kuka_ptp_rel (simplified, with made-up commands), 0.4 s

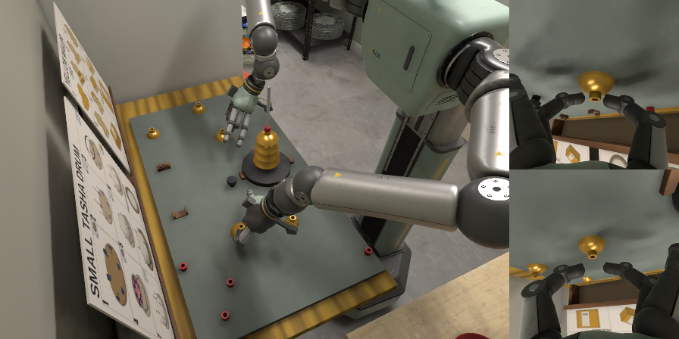R joints 101 43 -117 128 -70 -37 95, 517 -215 949, 52 -8 -85, 21 98 4, 25, tips 0 -22 129, 23 102 129, 0 20 131, -23 102 129. L joints 93 49 -113 107 -37 -10 11, 595 154 918, 38 -37 -85, 66 75 -4, 24, tips 0 22 129, 23 -103 129, 0 -20 131, -23 -100 131. Torso joints 773. Base. Camera 731 629 1680, -23 -63 -74, -94 34 0

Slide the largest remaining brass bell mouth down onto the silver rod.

R: PTP_REL {A1 0.00, A2 0.01, A3 0.01, A4 -0.04, A5 0.03, A6 0.02, A7 -0.05}
R: GRIP(24.5)
L: PTP_REL {A1 0.00, A2 -0.03, A3 0.00, A4 -0.33, A5 0.01, A6 0.59, A7 -0.56}
L: GRIP(13.1)
L: SET_thumb({thumb_x 0.0, thumb_y -5.5, thumb_z 0.0})
L: SET_middle({middle_x 0.0, middle_y 5.4, middle_z -0.9})
L: SET_ring({ring_x 0.0, ring_y 1.3, ring_z 1.3})
